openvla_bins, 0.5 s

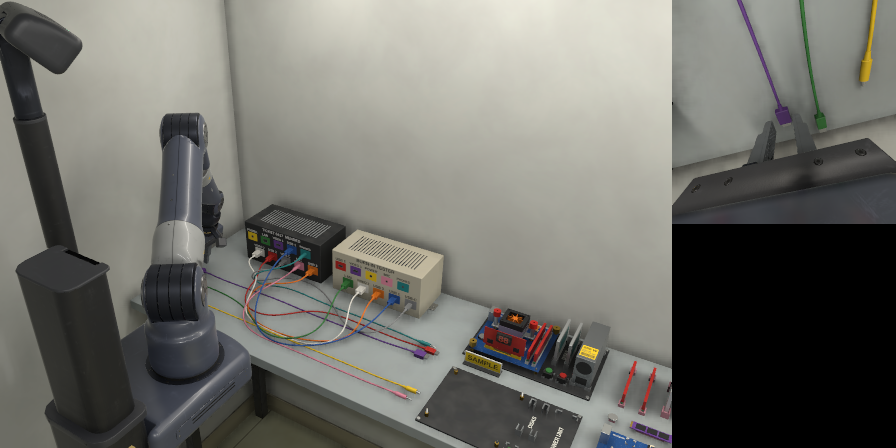R -394 110 1865, -21 78 59, -53 41 -74, 27. Base. Camera 1825, -1 -88 -48

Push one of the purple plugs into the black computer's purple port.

129 143 136 128 127 127 62 128 128 128
